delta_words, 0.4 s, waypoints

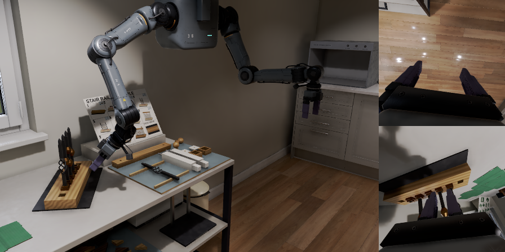R -396 564 1240, -65 76 -9, 0 -11 -99, 25. L 614 422 1568, 0 100 0, 74 0 67, 94. Camera 698, 0 30 95, 100 0 0

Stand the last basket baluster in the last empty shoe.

R right 81 down 3 away 44 tipnear 7 cw 9 tipright 24 L right 0
